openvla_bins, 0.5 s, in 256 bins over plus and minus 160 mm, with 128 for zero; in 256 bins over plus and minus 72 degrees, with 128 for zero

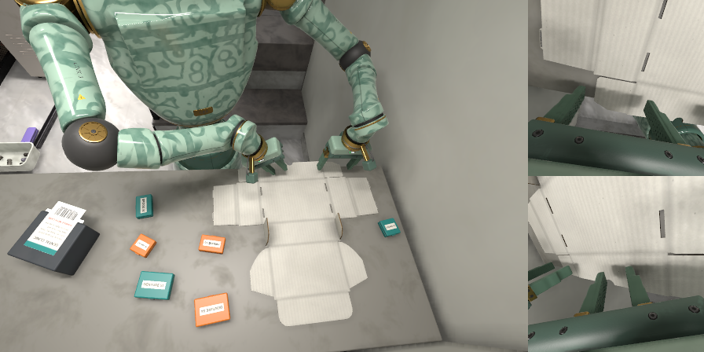R 43 -22 766, 49 38 78, -86 32 39, 30. L 223 -32 788, -14 50 86, -99 1 -17, 90. Base. Camera 685, 8 -49 -87

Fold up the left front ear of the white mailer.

127 133 136 129 128 128 70 113 135 138 128 128 128 208 128 128 128
